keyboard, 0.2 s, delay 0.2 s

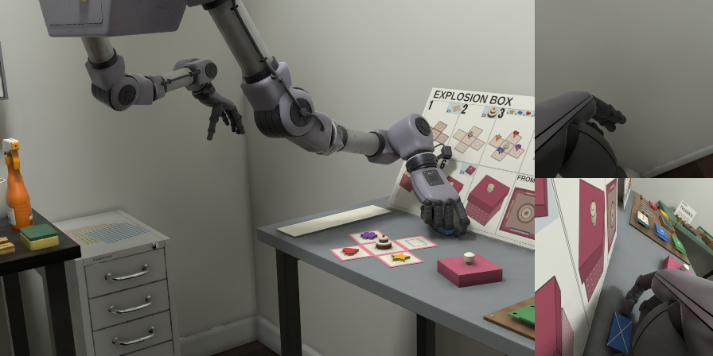R 336 479 1403, 0 100 0, 32 0 -95, 30, tips 15 15 109, 24 77 110, 5 44 74, -11 40 66, -27 38 59. L -147 371 2131, 0 100 0, -73 0 -68, 96, tips 15 12 123, 26 -105 124, 5 -106 125, -16 -106 122, -40 -102 103. Base. Camera 478, -1 24 97, 100 5 0

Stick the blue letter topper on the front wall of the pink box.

R> x12 thumb 0 3 0 index 0 -3 0
